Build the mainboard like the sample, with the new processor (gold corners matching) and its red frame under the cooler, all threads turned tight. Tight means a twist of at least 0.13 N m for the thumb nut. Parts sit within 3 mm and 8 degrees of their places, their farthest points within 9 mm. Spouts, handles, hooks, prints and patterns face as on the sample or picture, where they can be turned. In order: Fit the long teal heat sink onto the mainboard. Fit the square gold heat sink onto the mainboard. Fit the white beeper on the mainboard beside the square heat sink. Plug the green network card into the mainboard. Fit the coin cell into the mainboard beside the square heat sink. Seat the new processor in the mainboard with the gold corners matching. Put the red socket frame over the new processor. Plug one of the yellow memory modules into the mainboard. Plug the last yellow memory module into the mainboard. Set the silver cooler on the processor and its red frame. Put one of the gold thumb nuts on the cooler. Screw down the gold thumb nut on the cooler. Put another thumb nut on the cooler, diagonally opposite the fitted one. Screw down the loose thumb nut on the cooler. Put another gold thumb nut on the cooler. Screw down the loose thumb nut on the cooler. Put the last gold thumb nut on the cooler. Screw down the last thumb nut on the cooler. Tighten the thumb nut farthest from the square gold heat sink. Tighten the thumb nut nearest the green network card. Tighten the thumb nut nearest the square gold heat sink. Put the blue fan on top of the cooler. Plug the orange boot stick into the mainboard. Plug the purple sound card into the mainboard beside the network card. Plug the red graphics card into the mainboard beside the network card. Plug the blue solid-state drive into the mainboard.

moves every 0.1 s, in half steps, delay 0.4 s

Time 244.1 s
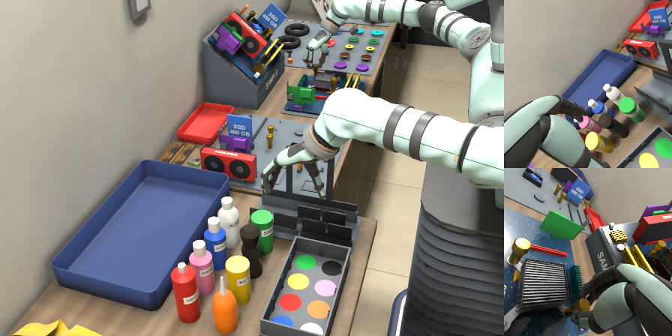C536 R545697660500600500413500450014t513526604i520553605m505553605e627652638 L512654441506600498594494466080t513510603i518411604m503410605e591609388

R499496499500606503500t502517494i499493497m499491496
R497498497500604503500t502515495
R499496499500604500500
R499496499500608500500t503515495
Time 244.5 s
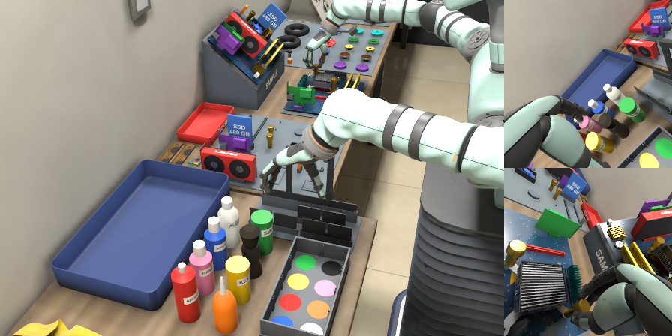C536 R545697660501600501403501474014t513526604i520551605m505552605e633649639 L513654440506600498594494466080t513510603i518411604m503410605e591609388

R499496501501610501500
R499496501503608503500
R500496503503608500500
R500496503501610499500t502512496i499495498m500493497
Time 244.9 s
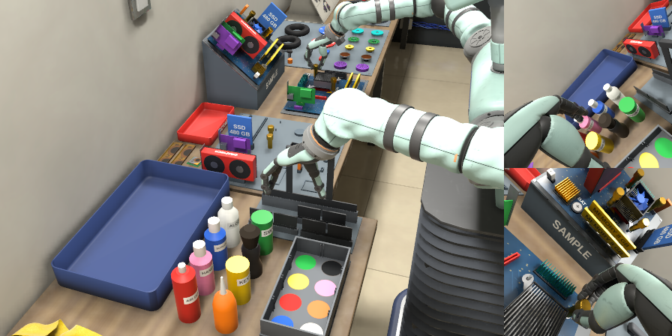C536 R544697660501600499413502550011t512528604i520550604m505551605e637640639 L512654440506600498594494466080t513510603i518411604m503410605e591609388

R500496503501610499500t500505499i500498500m500498499
R501494501504598498500t499500500i500501500m500501500
R501494501504526498500t500499500i500502500m500502500
R501496499501442499500t501499500i500502500m500502500
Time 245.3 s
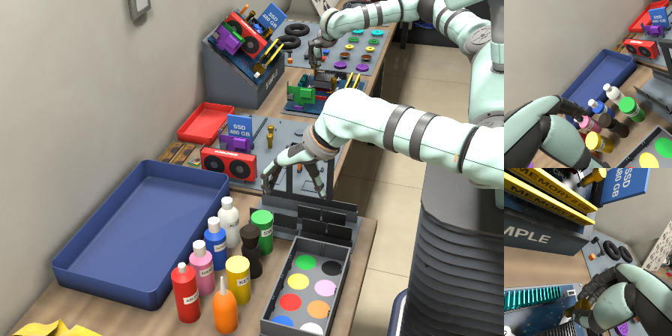C536 R544697660500600499477501597011t513527604i520550604m504551605e625643637 L512654440506600498594494466080t513510603i518411604m503410605e591609388

R504496498500402500500t501498500i500503500m500502500e574494528
R504496498500394500500t500497500i500503500m500503500
R501496499500390500500i500502500m500502500
R501496499500390500500i500502500m500502500
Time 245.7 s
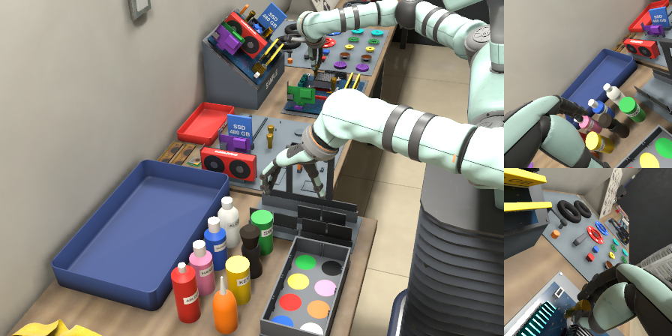C536 R544697660500600500533500594014t512526605i520551604m504553605e611644633 L512655440506600498594494466080t513510603i518411604m503410605e591609388

R501496499499390501500i500502501
R503496500499392501500t500499500i500502501m501501500
R503496500500394503500m501501500
R501496501500396503500t500502500i500499500m501499500
